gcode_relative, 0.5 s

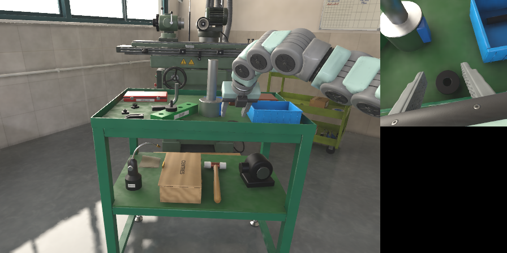R 681 293 50, 64 8 -76, 13 -99 0, 60. Base. Camera -176 358 316, 93 9 -35, 11 -99 2

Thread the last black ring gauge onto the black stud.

G91 G1 X0.9 Y-0.2 Z-26.0 A0.0 B0.1 C0.2 S60.2
